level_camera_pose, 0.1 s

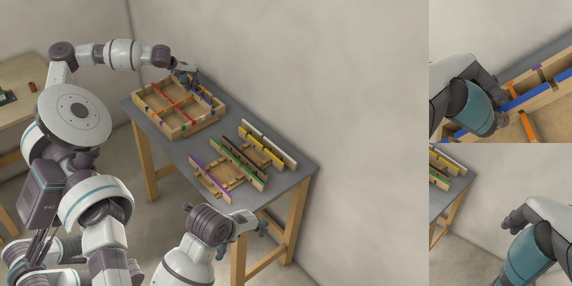R 50 1068 638, 0 100 0, 81 0 59, 119, tips 21 -14 152, 30 130 154, 6 130 155. L -149 1276 1631, 3 100 0, -79 3 -61, 3, tips 21 -47 153, 34 -70 155, 9 -70 154. Base. Camera 1366, -2 72 70, 100 2 0
R512767409500600500581500559119t500500500i500500500m500500500 L463819658503600500421503439003t500500500i500500500m500500500 B500500500

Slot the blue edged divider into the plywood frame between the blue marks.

L463822658503600500421503439000t504470487i497515494m499514492
